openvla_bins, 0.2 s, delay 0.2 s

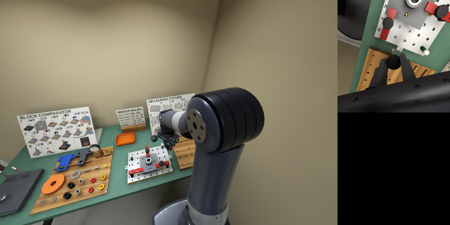R -2 200 656, 1 79 61, -81 -35 47, 26. Base. Camera 706, 0 -79 -61

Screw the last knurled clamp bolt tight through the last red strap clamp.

98 135 117 127 86 96 1 128 128 128
